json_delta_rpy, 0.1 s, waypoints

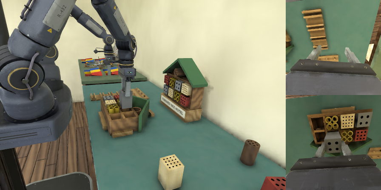R 422 -57 942, 0 0 -100, -1 100 0, 50. L 425 393 938, 0 0 -100, 18 98 0, 80. Base. Camera 223 -758 1201, 36 87 -35, 93 -36 4

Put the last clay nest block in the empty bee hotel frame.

{"right": {"position": {"x": 0.5, "y": -0.4, "z": -4.1}, "rotation": {"roll": 0.0, "pitch": -0.1, "yaw": 0.0}, "grip": 0.38}, "left": {"position": {"x": -0.3, "y": -0.6, "z": -0.2}}, "base": {"forward": 0.1, "left": 0.5, "turn_left": 0.0}}
